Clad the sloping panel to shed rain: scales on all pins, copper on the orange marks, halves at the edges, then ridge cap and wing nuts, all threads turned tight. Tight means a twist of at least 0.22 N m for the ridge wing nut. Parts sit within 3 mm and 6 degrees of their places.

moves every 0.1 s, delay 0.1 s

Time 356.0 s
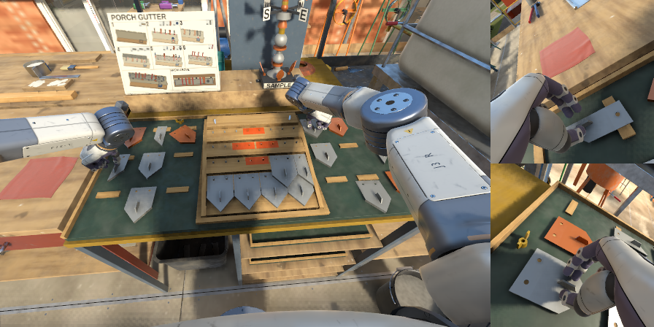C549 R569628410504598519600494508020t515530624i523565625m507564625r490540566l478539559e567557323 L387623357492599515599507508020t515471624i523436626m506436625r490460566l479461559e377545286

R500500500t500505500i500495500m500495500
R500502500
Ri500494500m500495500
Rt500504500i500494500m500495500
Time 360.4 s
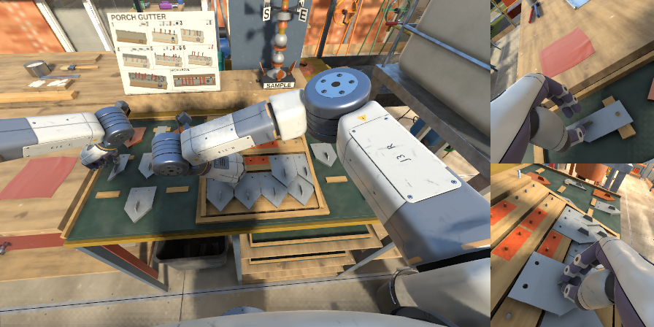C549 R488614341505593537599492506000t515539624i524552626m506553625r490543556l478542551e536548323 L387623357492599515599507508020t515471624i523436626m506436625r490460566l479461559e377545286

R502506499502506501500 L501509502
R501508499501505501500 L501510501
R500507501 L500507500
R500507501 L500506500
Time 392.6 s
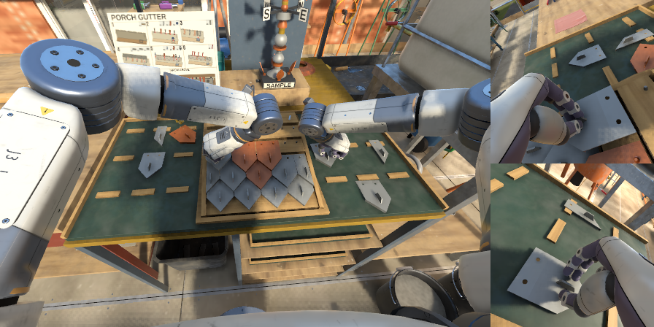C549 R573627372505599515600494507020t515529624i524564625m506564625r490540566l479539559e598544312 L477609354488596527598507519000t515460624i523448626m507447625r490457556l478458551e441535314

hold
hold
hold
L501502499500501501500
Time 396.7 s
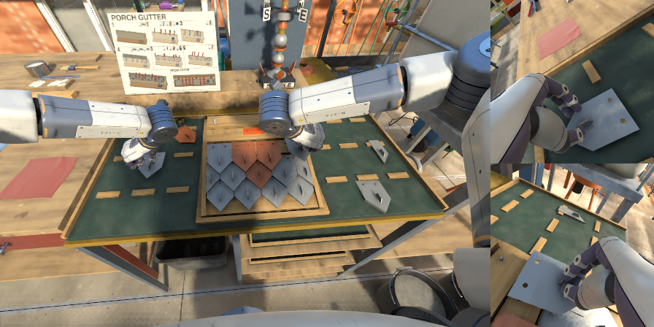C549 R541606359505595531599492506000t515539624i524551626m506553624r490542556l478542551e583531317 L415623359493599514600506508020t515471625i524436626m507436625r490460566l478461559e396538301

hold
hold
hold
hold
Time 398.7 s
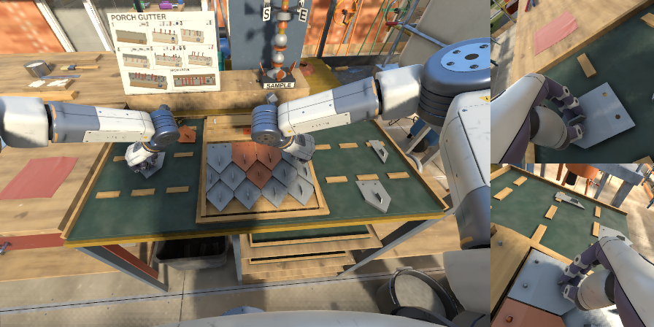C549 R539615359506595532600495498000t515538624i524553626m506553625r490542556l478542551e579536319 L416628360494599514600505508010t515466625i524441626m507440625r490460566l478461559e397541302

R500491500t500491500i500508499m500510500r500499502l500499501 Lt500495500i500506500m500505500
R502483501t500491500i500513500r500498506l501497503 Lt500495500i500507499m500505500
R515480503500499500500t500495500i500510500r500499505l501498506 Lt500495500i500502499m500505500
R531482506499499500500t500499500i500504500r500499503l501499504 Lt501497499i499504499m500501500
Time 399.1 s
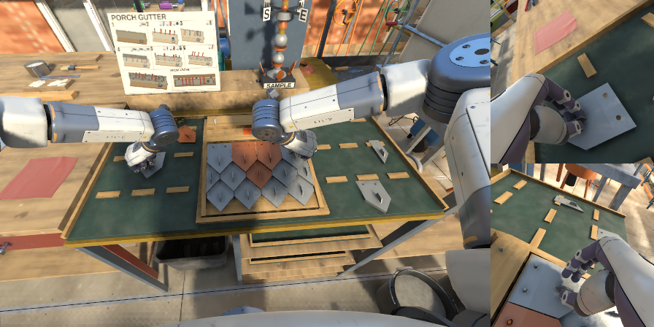C549 R540610359506595532600495498019t515529624i524562626m506563625r490541560l478540553e580534318 L415628360494599514600505509001t515462625i525447626m507446625r490460566l478461559e396541302

R546489509499498500500r500500502l500500502 L501501500t501489496i498506498m499502498r500500498l501499499
R552497511499498500500r500500502l500500502 Lt502483493i497509497m499505497r500500497l501499497
R553503510r500500502 Lt502482492i497510496m499507496
R553506510498499500500r500500502 L500499500t502483493i497511496m499508496r500500497l501500498
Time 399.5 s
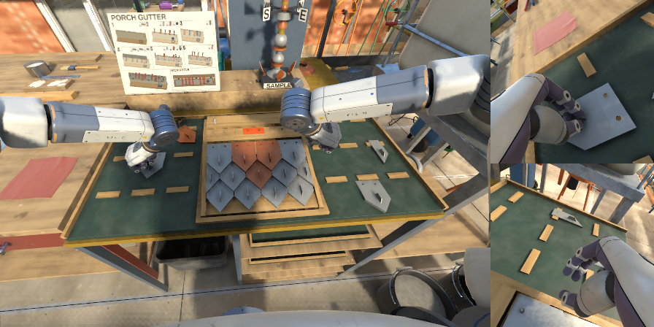C549 R558607363505595531600495501020t515529624i524564626m506564625r490541563l478540557e593531312 L415629360494599514600505508000t515460624i524447626m506446625r490460564l479460557e396541302

R553507510498498500500r500500502l500500502e531502479 L499490500r500500497l500500498
R553508511r500500502e529504479 L502479500i498510496l500500498
R553508510500498499500r500500502e531515478 L514469502502500501500m500507497r500500497l500500498
R553509510l501499501e530520478 L528467503l500499498
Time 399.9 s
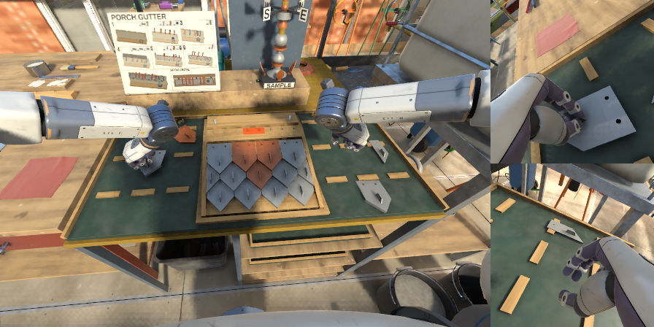C549 R579610367504596529600495503020t515529624i524564626m506564625r490541565l478540559e607532303 L416623360494599514600505509000t514460624i524448626m505446625r490460561l479460555e396539301

R553509510499499500500e527521478 L541469505503500501500r500499497l500499498
R553510511499499500500e523517479 L546474506503500501500
R553509510499498499500e519510480 L549477506503500501500
R553509510499498499500 L549478505503500501500r499499498l500499499
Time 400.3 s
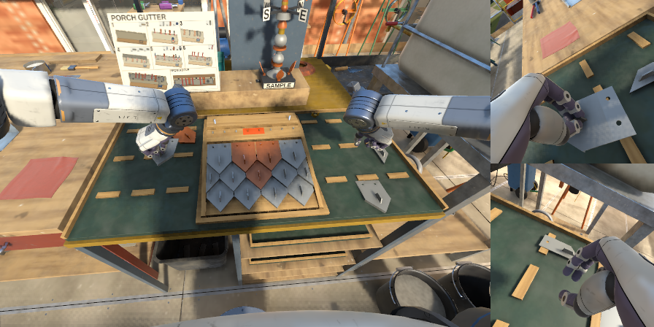C549 R603614371504596527600494506020t515529624i524564626m506564625r490540566l479539560e619541292 L435611362493598518599506509000t514460624i524448626m506446625r490459558l478459552e407533306

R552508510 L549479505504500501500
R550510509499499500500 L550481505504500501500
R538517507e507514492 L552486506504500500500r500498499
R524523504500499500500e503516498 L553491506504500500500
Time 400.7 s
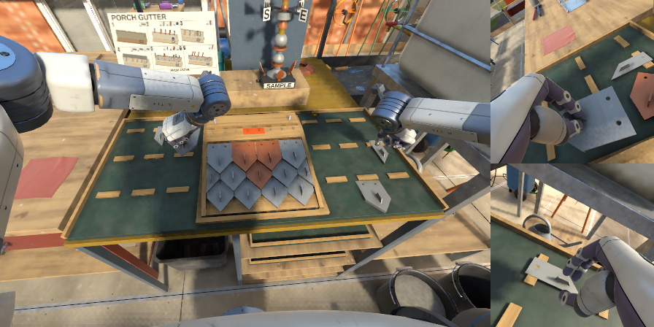C549 R621618375504597525600494507020t515529624i524564626m506564625r490540566l479539560e623543289 L452604364491597523599507509000t514460624i524448626m506446625r490458556l478458551e418531310

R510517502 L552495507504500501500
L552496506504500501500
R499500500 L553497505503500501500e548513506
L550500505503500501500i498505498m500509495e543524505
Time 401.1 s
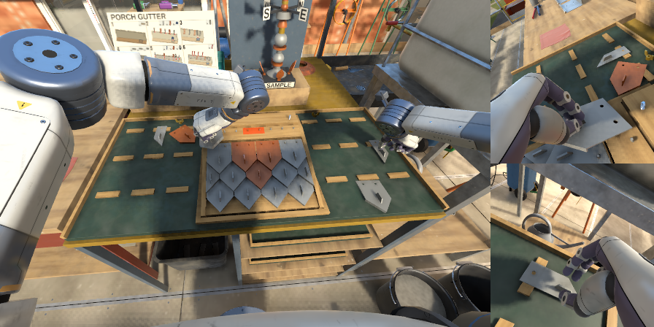C549 R625623376504597525600494508020t515529624i524564626m506564625r490540566l479539560e623547288 L473601367490596528599507510000t515458623i523451625m506446625r490457556l478458551e436532313

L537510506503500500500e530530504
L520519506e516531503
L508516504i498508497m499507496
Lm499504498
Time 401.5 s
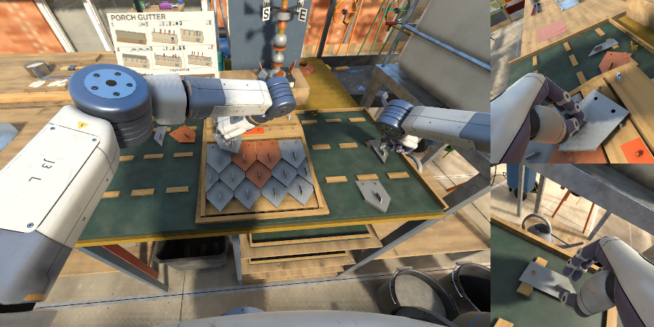C549 R625623375504597526600494508020t515529624i524564626m506564625r490540566l479539560e623547288 L486606369490595530599508510000t514455623i523449625m507450623r490457556l478458551e449543315

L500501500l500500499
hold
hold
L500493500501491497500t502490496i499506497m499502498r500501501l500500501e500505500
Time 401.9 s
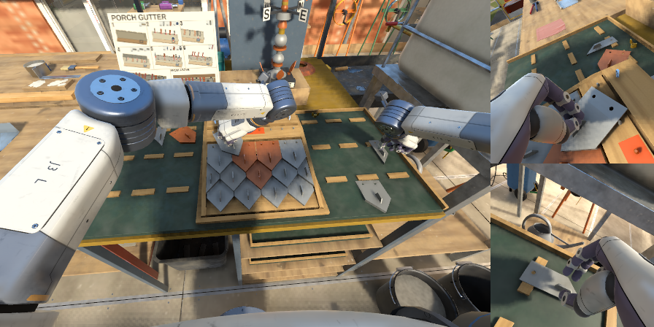C549 R625623376504597526600494508020t515529624i524564626m506564625r490540566l479539560e623547288 L487606369490595531599507510000t515455623i523449625m506449623r490456556l478458551e450545315

L500486499502482494500t501500499i500497500m500496500r500502503e502508500
L501486498503477492500t500511501i501490501m500489502r500501505l501502505e506504500
L502492497503477492500t500515502i501488500m501488502r500502506l501502507e507498499
L502503498503482494500i500490500r500501504l501502506
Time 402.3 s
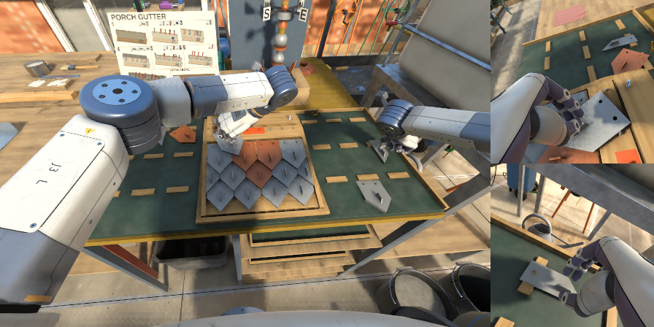C549 R625623375504597526600494508020t515529624i524564626m506564625r490540566l479539560e623547288 L487602368490595531594499533003t515461623i524443626m506442624r490458560l478460554e451547315

L501513499502488496500r500500502l501501504
L500513500r500500502l500500502
L500506500500498499500t500501500r500500502l500500501
Lr500500502
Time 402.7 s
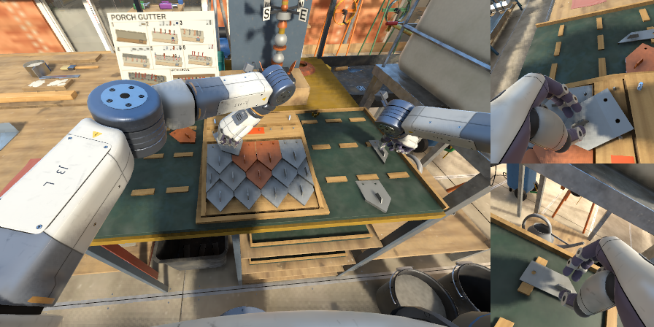C549 R625623375504597526600494508020t515529624i524564626m506564625r490540566l479539560e623547288 L488605368490594532588493547019t515470624i524436626m507436625r490459564l478461559e453548315

Lr500500502
L500500500
L500504501r500501501
L500512501
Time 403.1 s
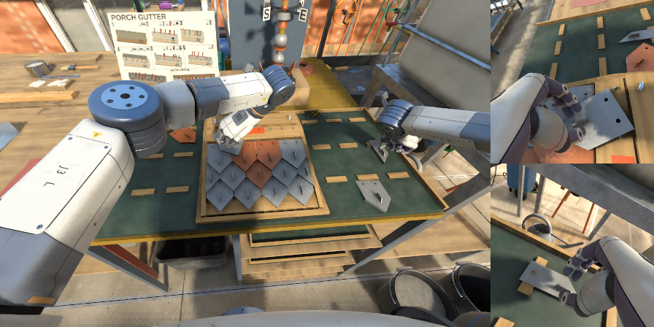C549 R625623376504597526600494508020t515529624i524564626m506564625r490540566l479539560e623547288 L488605368490594532588493547019t515470624i524436626m507436625r490459566l478461559e453549315

L500514500
L500509500
L500502500
hold
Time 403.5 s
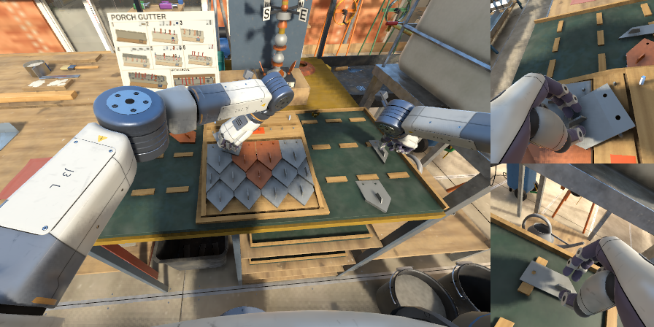C549 R625623376504597526600494508020t515529624i524564626m506564625r490540566l479539560e623547288 L488610368490594532588493547019t515470624i524436626m507436625r490460566l478461559e453551315

hold
L500501500501501499500t500495500i500506500m500505500
L500503500
Lt500495500i500506500m500505500
Lt500496500i500506500m500505500
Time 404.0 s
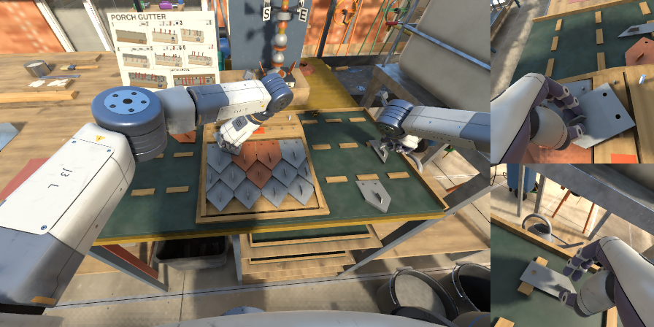C549 R625623376504597526600494508020t515529624i524564626m506564625r490540566l479539560e623547288 L488610368492594533588492546011t515466624i524441626m507441625r490460566l478461559e452551315

Lt500496500i500506500m500505500
Lt500496500i500507499m500505500
Lt500495500i500505499m500505500
Lt500498500i500502499m500502500
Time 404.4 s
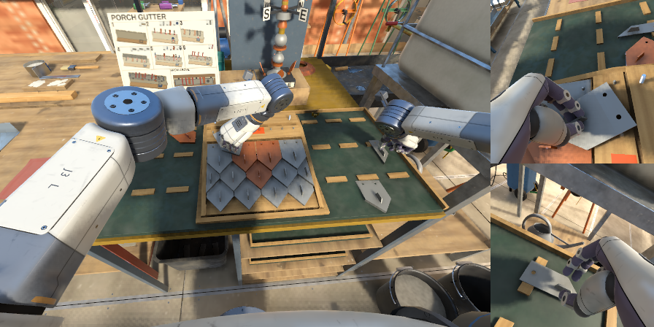C549 R625623376504597526600494508020t515529624i524564626m506564625r490540566l479539560e623547288 L488610368492594533588492546001t515462625i524447626m507446625r490460566l478461559e452551315

Lt500493497i498504498m499502498r500500499
Lt501487495i498507497m499505497r500500497l501500497
Lt502482493i497509497m499507496
L500498500t502484494r500500497
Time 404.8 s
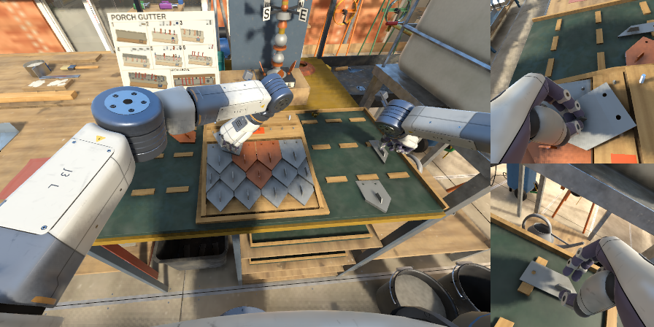C549 R625623375504597526600494508020t515529624i524564626m506564625r490540566l479539560e623547288 L488610368492594533588492546000t515461624i524447625m506447625r490460564l479461558e452551315

L500489500t502484494i498509497r500500497l501499497
L500480500500501501500r500500497
L499477500499509503500r500500497
L499480499498518507500r500500497l500500498
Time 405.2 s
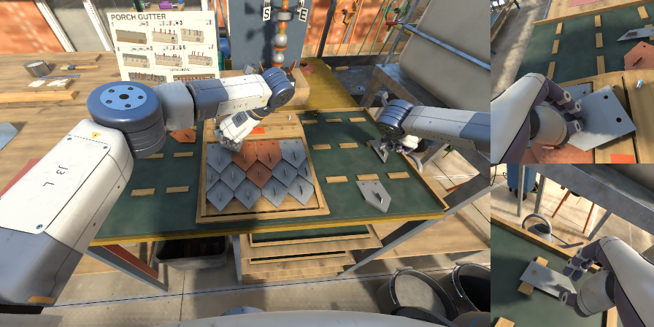C549 R625623375504597526600494508020t515529624i524564626m506564625r490540566l479539560e623547288 L488605368491594533589493545000t515461624i524448626m506447625r490460561l479460554e452549315

L498487500497525510500e491490500
L498496500496526511500e492499501
L498509502497519508500r500499498l500499498e494506501
L499518503499509504500e498515501
